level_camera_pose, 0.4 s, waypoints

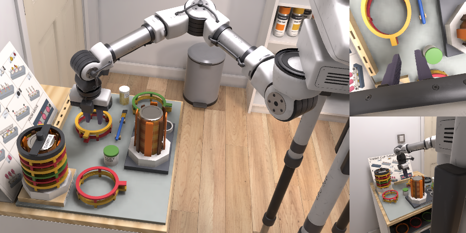R -179 857 986, 3 98 17, 99 -1 -15, 27. Base. Camera 1005, 5 64 76, 100 -8 0
R455714497503598517599499485027 B500500500

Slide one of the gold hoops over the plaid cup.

R447724503504598521599500483027
